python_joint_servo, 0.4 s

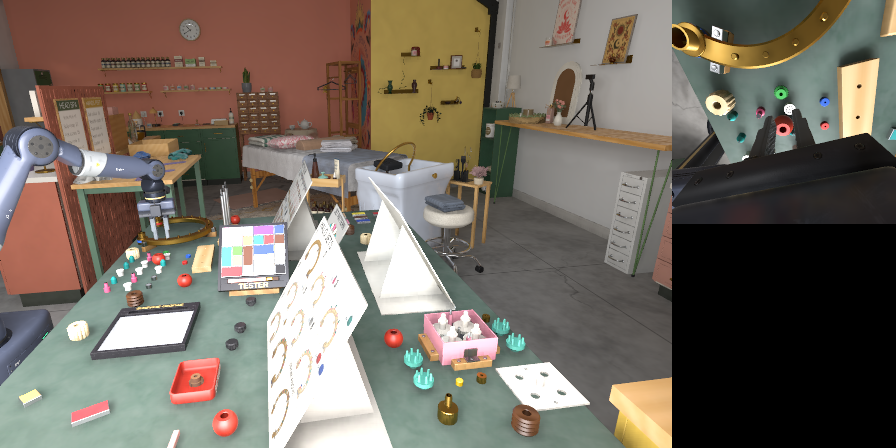R joints -51 45 60 0 75 -48, 412 429 85, 1 0 -100, 99 15 1, 26. Torso joints 411. Base. Camera 846 -967 547, 11 94 -31, 99 -12 -3
arm.servo_j([-0.886, 0.783, 1.051, -0.005, 1.302, -0.832])
arm.gripper.move(0.026)
torso.move(0.411)
base.move(0.000, 0.000, 0.000)

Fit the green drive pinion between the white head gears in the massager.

arm.servo_j([-0.911, 0.814, 1.020, 0.003, 1.298, -0.863])
